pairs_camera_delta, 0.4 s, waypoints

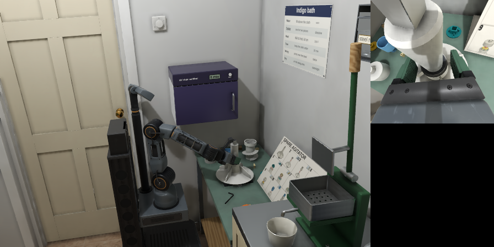R 276 199 1753, 75 24 62, 57 25 -78, 73. Base. Camera 963, -6 -93 -36

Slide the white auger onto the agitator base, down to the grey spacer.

position x=-30 y=-26 z=-33 rotation rx=-0.1 ry=-1.1 rz=+0.3 grip=+21 | base forward=+0 left=+0 turn_left=+0.0
